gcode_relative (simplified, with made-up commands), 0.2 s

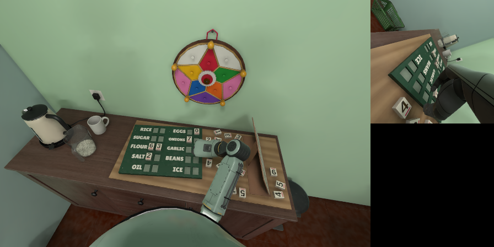R 516 -236 88, 45 -20 -87, 44 90 3, 22, tips 20 28 149, 20 85 150, 8 52 89, -13 48 80. Base. Head -16 49. Camera 105 -22 832, 63 -19 -75, -28 -96 0

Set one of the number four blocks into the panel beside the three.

G91 G1 X-54.1 Y-14.9 Z0.0 A0.2 B0.5 C-7.0 S22.1
